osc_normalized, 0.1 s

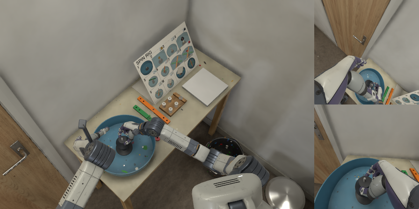R 639 -108 111, 12 58 -81, 98 -18 2, 21, tips 15 21 124, 15 69 125, 7 45 63, -10 43 56, -22 42 51. L 577 52 492, 38 -68 -63, -56 -71 42, 96, tips 15 12 123, 21 -106 124, 4 -106 125, -13 -107 122, -28 -104 102. Camera 88 241 1470, 35 -39 -85, -74 -67 0

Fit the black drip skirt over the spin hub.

[0.000, 0.000, -0.016, 0.000, 0.000, 0.000, 0.87, 0.000, 0.000, 0.000, 0.000, 0.000, 0.000, 0.000, 0.000, 0.000, 0.000, 0.000, 0.000, 0.000, 0.000, 0.000, 0.000, 0.000, 0.000, 0.000, 0.000, 0.000, -1.00, 0.000, 0.000, 0.000, 0.000, 0.000, 0.000, 0.000, 0.000, 0.000, 0.000, 0.000, 0.000, 0.000, 0.000, 0.000]
